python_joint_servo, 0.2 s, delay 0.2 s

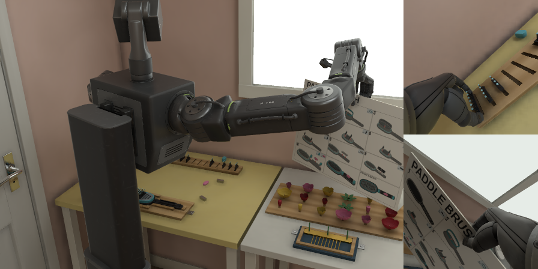R joints 121 71 -105 93 86 -68 23, 558 -402 1283, 0 0 -100, 100 0 0, 0, tips 12 30 105, 16 42 105, 4 41 103, -11 38 102, -23 41 92. L joints 23 35 -19 56 28 -40 20, 569 442 833, 0 0 -100, -95 -33 0, 27, tips 13 -12 104, 13 -66 105, 5 -37 53, -8 -35 48, -18 -34 43. Torso joints 871. Base. Camera -708 -958 1758, 66 64 -40, 68 -73 -4
right.servo_j([2.106, 1.236, -1.841, 1.617, 1.508, -1.193, 0.397])
right.gripper.move(0.000)
right.move_thumb(0.012, 0.030, 0.105)
right.move_index(0.016, 0.042, 0.105)
right.move_middle(0.004, 0.041, 0.103)
right.move_ring(-0.011, 0.038, 0.102)
right.move_little(-0.023, 0.041, 0.092)
left.servo_j([0.405, 0.605, -0.327, 0.980, 0.483, -0.692, 0.353])
left.gripper.move(0.027)
left.move_thumb(0.013, -0.012, 0.104)
left.move_index(0.013, -0.066, 0.105)
left.move_middle(0.005, -0.037, 0.053)
left.move_ring(-0.008, -0.035, 0.048)
left.move_little(-0.018, -0.034, 0.043)
torso.move(0.871)
base.move(0.000, 0.000, 0.000)

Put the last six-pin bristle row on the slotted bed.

right.servo_j([2.108, 1.237, -1.840, 1.620, 1.507, -1.196, 0.398])
right.move_thumb(0.012, 0.045, 0.098)
right.move_index(0.016, 0.032, 0.102)
right.move_middle(0.004, 0.040, 0.102)
right.move_ring(-0.010, 0.035, 0.101)
left.servo_j([0.270, 0.705, -0.265, 1.305, 0.469, -0.867, 0.468])
left.gripper.move(0.012)
left.move_thumb(0.014, -0.028, 0.102)
left.move_index(0.014, -0.051, 0.103)
left.move_middle(0.005, -0.038, 0.053)
left.move_ring(-0.009, -0.036, 0.047)
left.move_little(-0.018, -0.035, 0.042)
base.move(0.000, 0.000, 0.001)
